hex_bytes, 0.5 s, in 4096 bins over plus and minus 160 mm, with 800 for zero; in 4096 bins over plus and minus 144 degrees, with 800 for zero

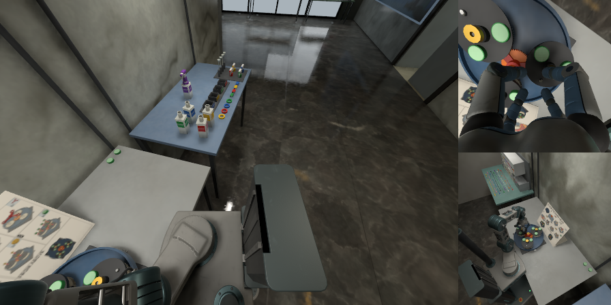R -463 571 -154, 0 100 0, -55 0 -83, 47, tips 0 -34 158, 33 0 157, 0 33 158, -33 0 157. Base. Head -90 52. Camera 744, 0 79 62, 100 0 0

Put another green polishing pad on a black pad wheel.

33844686D7FD800836B0180080080080080080080080C801800800800800800800800800
